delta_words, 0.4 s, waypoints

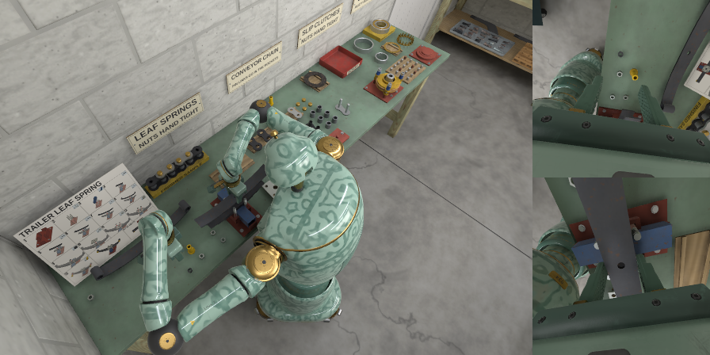R -126 1126 610, 0 100 0, -70 0 71, 45. L -306 1025 347, 0 100 0, -69 0 72, 55. Base. Camera 1268, 0 85 53, 100 0 0

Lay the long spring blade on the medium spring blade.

R down 6 close 10 L right 0 B500500500
